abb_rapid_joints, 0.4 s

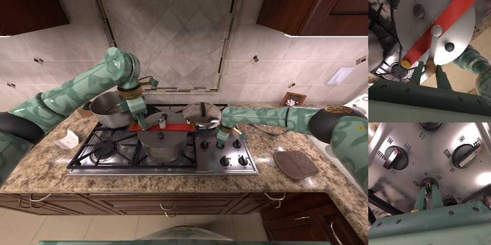R joints 83 28 -113 73 110 -72 7, 513 -201 35, 0 1 -100, -86 51 0, 13. L joints 77 34 -64 102 136 -141 -122, 451 166 262, 0 -1 -100, -86 -51 1, 31. Torso joints 466. Base. Head 0 45. Camera 111 1 597, 71 0 -71, 0 -100 0
T_ROB_R: MoveAbsJ [83.3,28.5,-113.0,73.3,110.1,-72.0,7.1], vmax, fine, tool0;
T_ROB_R: g_MoveTo 12.8;
T_ROB_L: MoveAbsJ [77.2,34.4,-63.6,101.7,135.6,-140.8,-121.7], vmax, fine, tool0;
T_ROB_L: g_MoveTo 31.2;
Set_torso [466.5];
Set_base [0.0,0.0,0.0];
Set_head [0.1,44.9];

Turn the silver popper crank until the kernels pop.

T_ROB_R: MoveAbsJ [83.2,28.5,-113.0,72.7,110.4,-72.3,6.8], vmax, fine, tool0;
T_ROB_R: g_MoveTo 0.0;
T_ROB_L: MoveAbsJ [79.6,35.1,-67.1,102.2,134.4,-136.4,-120.6], vmax, fine, tool0;
T_ROB_L: g_MoveTo 31.1;
Set_base [0.0,0.1,0.0];
